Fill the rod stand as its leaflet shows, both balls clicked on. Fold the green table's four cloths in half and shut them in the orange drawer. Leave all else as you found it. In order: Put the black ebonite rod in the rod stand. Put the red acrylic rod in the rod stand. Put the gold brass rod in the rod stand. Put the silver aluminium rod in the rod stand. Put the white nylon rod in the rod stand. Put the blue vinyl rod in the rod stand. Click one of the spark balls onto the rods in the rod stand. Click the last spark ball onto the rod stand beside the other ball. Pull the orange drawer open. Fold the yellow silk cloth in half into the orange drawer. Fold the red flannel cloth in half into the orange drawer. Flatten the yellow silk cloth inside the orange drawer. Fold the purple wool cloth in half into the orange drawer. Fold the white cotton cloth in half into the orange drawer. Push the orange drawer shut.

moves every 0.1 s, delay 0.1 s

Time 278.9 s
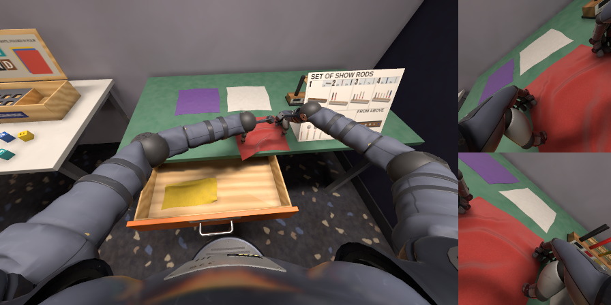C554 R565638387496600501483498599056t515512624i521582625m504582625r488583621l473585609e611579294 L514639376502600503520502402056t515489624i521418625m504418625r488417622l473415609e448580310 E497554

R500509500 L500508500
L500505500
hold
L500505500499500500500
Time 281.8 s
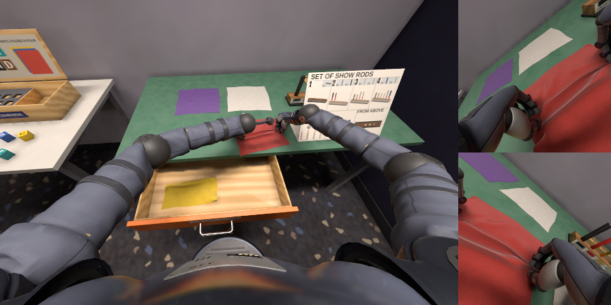C554 R565640388497600502483497598008t516536623i521559625m504561625r488555622l472556609e611580294 L515640376502600503519502402010t516465623i521441625m504437625r488445622l472443609e449581309 E497554

hold
Rt500497501 Lt500503501i500501500m500503500r500501500l500501500
Rt500506498i500495498m500496499 Lt500495498i500505498m500505499
Rt501516494i500490496m500493498 Lt501484494i500511496m500508498
Rt503525488i499485494m500491497 Lt503475489i499514494m500511496
Lt503481491
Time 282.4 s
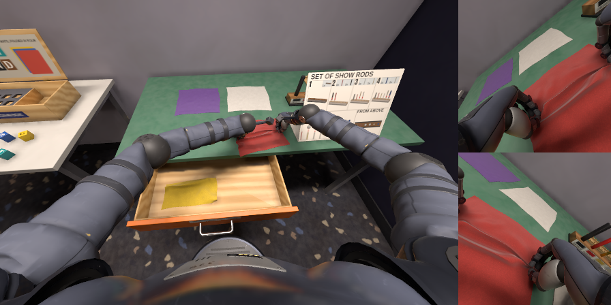C554 R565641388496600502483497598002t516540622i521556624m504559624r488554622l473556609e611580294 L515640376502600503519503402000t516456620i521448623m504440624r488446622l472444609e449581309 E497554

Lt503484493i499511496r500501500l500501500
Rt503522490m501493498r500499500l500499500 Lm501509498
Ri500486495m501492498 Lr500502500l501502500
Ri500485495r500498500l500498500 Lt504484492i500514494m501510497r500502500l501502500
Rt503523489m500492497 Lm501511496r500502500l500502500
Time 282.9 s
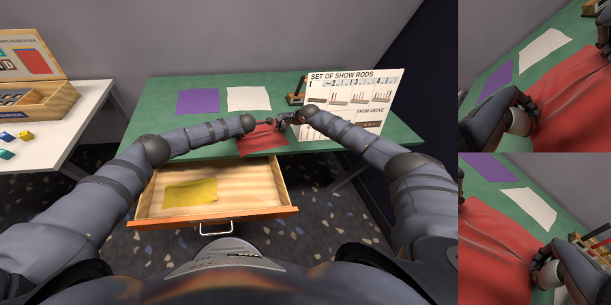C554 R565641388496600502483497598000t515541622i520556624m505557624r488553622l473555609e611580294 L515640376502600503519503402000t515453620i520447624m504441625r488447622l472445609e449581309 E497554

Rt503524489i500484494m500492497r500498500l500498500 Lt503484492r500502500l500502500
Rm500492497
Lt503483492
Rt503525488i500483493m500492496r500499500l500499500
R501501498m500491496 L500502498
R501495498r500499500l500499500 L500496498i497514494r500501500e497495502
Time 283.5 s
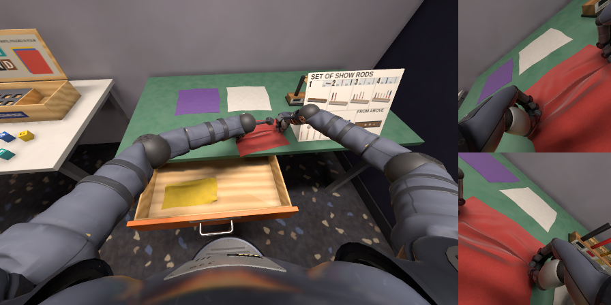C554 R564640388496600502483497598000t515541623i520556625m504555625r488551622l473553609e611580294 L515640376502600503519503402000t515453620i523448624m504441625r488450622l473448609e449581310 E497554

R500486499r500499500e504491501 L500487499m500511496l500501500
R499475500t503526488 L499478500t503483491
R499470498i500482493 L498472499i498515494m501510496r500501500l500501500
R498470497 L498471499t504482491l500501500
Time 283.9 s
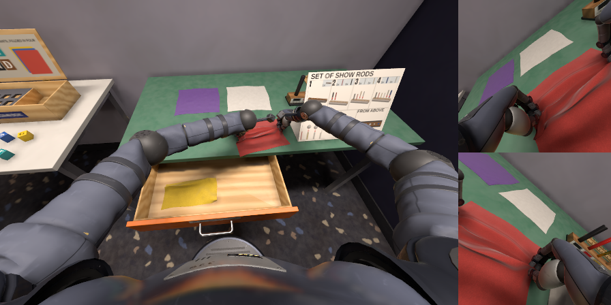C554 R564635387497600501483498599000t516541623i520556625m504554624r488550622l473552609e612577294 L514635376502600502520502402000t514452620i522448625m503444625r488451622l472449609e447578310 E497554

R498471497499500500500r500499500l500499500 L497472500499501500500m501510496
R498471497t503527487m501491496 L496473500r500501500l500501500
R497471495499500499500l500499500 L495473498499501500500i496514493e492485505
R494473491r500499500 L494473495t503482491m501509496r500501500l500501500
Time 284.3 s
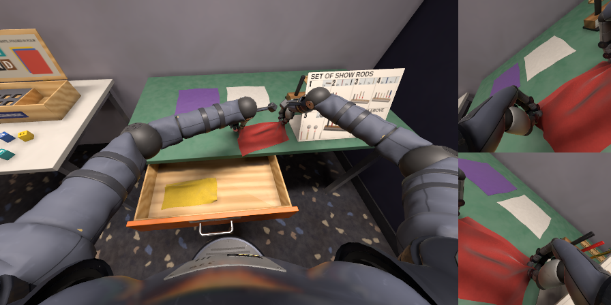C554 R564622386497600501483499599000t516540623i524554626m504555625r488549622l473551609e614573294 L513623375502600502519501402000t515451620i524450625m504446625r488451622l472450609e444573312 E497554

R492476487499500500500 L491475493499502500500i495512495r500501500
R490482482499501500500 L489479488t503489494i495507497l500501500
R487486479499502500500 L486484483500502500500
R485490477499502500500e505495496 L485489480500502500500t503489494i495509496
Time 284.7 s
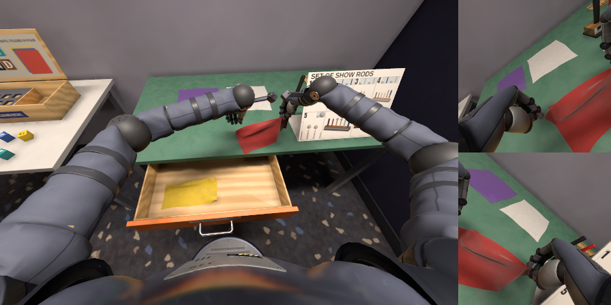C554 R561612380497600500484500599000t516540623i524554626m504555625r488548622l473551609e616569293 L510613372502600500517500401000t515445618i524455623m504450624r488453622l472451609e439568313 E497554

R488493480500502500500e505495496 L486493482499502500500i498512494r500496500l500496500
R494498489500501500500 Lt505489494m501507496
R498501497 Li500512495r500497500
L501501500500500500500t502496498i499506498m501504498
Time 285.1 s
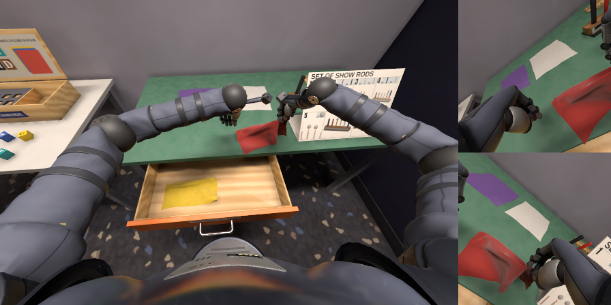C554 R556609373497600500486499599000t516540623i524554626m504555625r488548622l473551609e619568292 L505609366503600500514500401000t514444617i522454623m503449624r488450622l472448609e431568313 E497554

Lt501504501i500502499m501502499
Lt500512504i501499501m501500501
Lt499512503i500497501
Lt498512503i501498501
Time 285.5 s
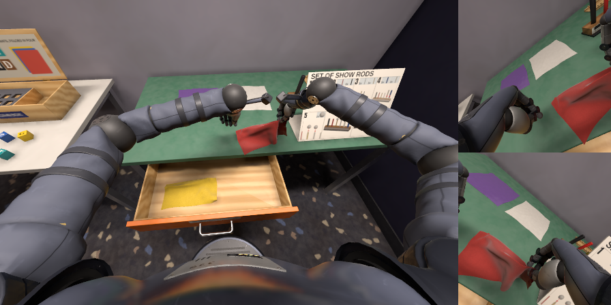C554 R556609373497600500486500599000t516540623i524554626m504555625r488548622l473551609e618568292 L505609365503600500514500401000t514446617i523453624m504450625r488449622l472447609e431568312 E497554

Li501498501m500499500
Li502497501
Lt497510503
Li502497501m500498501
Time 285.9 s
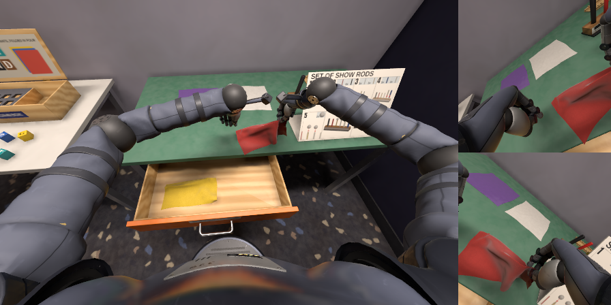C554 R556609373497600500486500599000t516540623i524554626m504555625r488548622l473551609e618568292 L505609365503600500514500401000t514448617i523453625m504451624r488449622l472447609e431568312 E497554

Lt497508501i502495501
L501502502t496514503i502491503m499493502r499495501l499496501
L502505504498500500500t496525504i504480504m499483503r499483501l498484502
L504508507497500499500t495535504i504467505m499473503r500471501l500474501
